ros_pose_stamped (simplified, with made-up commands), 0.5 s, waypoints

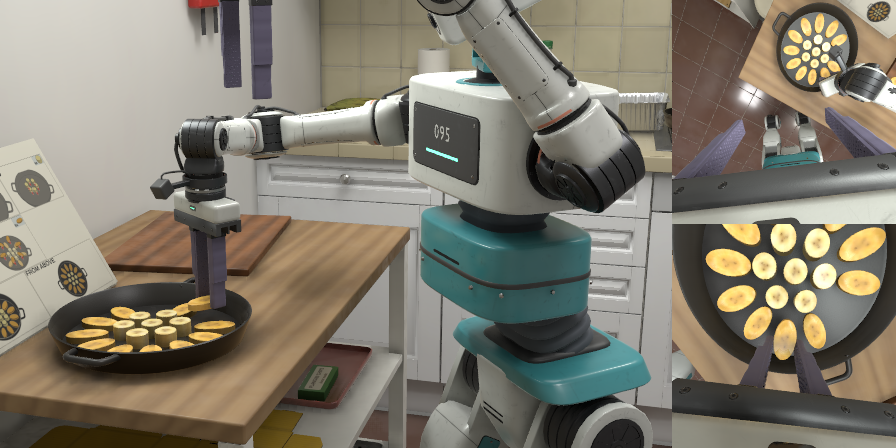R 461 -195 45, 0 0 -100, 29 -96 0, 33. L 440 -19 405, 0 0 -100, 0 -100 0, 128. Base. Camera 804 1228 556, -36 -90 -26, -93 37 -1
right_pose: {position: {x: 0.4608, y: -0.1953, z: 0.0452}, orientation: {x: 0.989, y: 0.148, z: -0.001, w: 0.001}}
right_gripper: {position: 0.0331}
left_pose: {position: {x: 0.4397, y: -0.0187, z: 0.4052}, orientation: {x: 1.000, y: 0.000, z: 0.000, w: 0.000}}
left_gripper: {position: 0.1280}
base: {forward: 0.0000, left: 0.0000, turn_left: 0.000}

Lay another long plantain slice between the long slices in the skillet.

right_pose: {position: {x: 0.4610, y: -0.1956, z: 0.0203}, orientation: {x: 0.989, y: 0.151, z: -0.002, w: 0.001}}
right_gripper: {position: 0.0481}
left_pose: {position: {x: 0.4400, y: -0.0186, z: 0.4050}, orientation: {x: 1.000, y: 0.000, z: 0.000, w: 0.000}}
